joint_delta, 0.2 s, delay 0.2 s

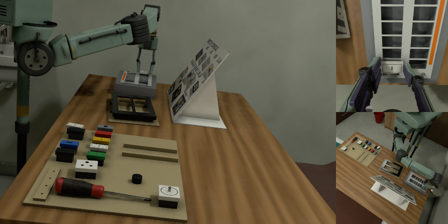R joints -41 107 -93 64 -73 94 -3, 407 608 81, 0 1 -100, -96 -29 0, 44. Torso joints 584. Base. Camera 939 -1144 454, -21 93 -29, 95 26 14

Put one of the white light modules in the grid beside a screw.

R498499498498499499499489 B500500500
